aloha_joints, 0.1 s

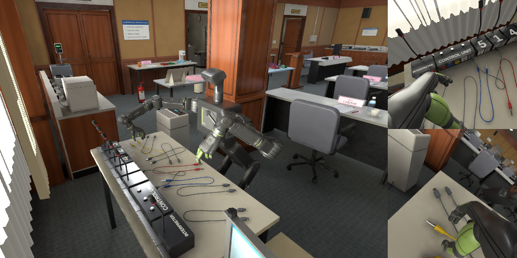R joints 94 50 -117 57 -72 109 7, 435 -467 848, 0 -4 -100, -100 4 0, 44, tips 15 17 124, 24 76 126, 7 77 125, -10 40 66, -22 39 59. L joints 71 76 -36 106 -78 102 -137, 380 343 1078, -33 -36 -87, -93 -1 36, 96, tips 15 12 123, 23 -106 124, 6 -106 125, -10 -40 66, -21 -39 60. Torso joints 364. Base. Camera 987 1107 1642, -52 -75 -40, -82 57 0
[1.239, 1.335, -0.620, 1.851, -1.365, 1.780, -2.397, 1.00, 0.015, 0.012, 0.123, 0.023, -0.106, 0.124, 0.006, -0.106, 0.125, -0.010, -0.040, 0.066, -0.021, -0.039, 0.060, 1.645, 0.866, -2.045, 0.990, -1.250, 1.900, 0.124, 0.46, 0.015, 0.017, 0.124, 0.024, 0.076, 0.126, 0.007, 0.077, 0.125, -0.010, 0.040, 0.066, -0.022, 0.039, 0.059, 0.364, 0.000, 0.000, 0.000]

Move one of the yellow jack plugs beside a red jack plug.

[1.239, 1.334, -0.621, 1.851, -1.366, 1.780, -2.396, 1.00, 0.015, 0.012, 0.123, 0.023, -0.106, 0.124, 0.005, -0.106, 0.125, -0.010, -0.040, 0.066, -0.021, -0.039, 0.060, 1.619, 0.861, -2.036, 0.944, -1.222, 1.894, 0.154, 0.39, 0.015, 0.022, 0.124, 0.024, 0.070, 0.126, 0.007, 0.072, 0.125, -0.010, 0.040, 0.066, -0.022, 0.039, 0.059, 0.364, 0.000, 0.000, 0.000]
